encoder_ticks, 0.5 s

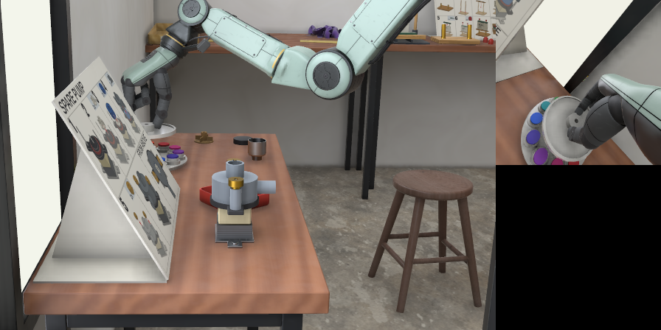R joints 22 29 84 26 -87 -41, 701 -137 94, -1 1 -100, 91 41 -1, 15, tips 19 32 148, 21 77 150, 8 54 75, -14 52 68. Torso joints 647. Base. Camera 331 1424 466, 9 -96 -28, -100 -10 2
2295,2379,3005,2343,1062,1580,15,19,32,148,21,77,150,8,54,75,-14,52,68,647,0,0,2048

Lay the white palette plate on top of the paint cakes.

2295,2378,2991,2343,1082,1571,0,22,53,143,24,57,143,8,54,76,-14,51,68,647,0,0,2048
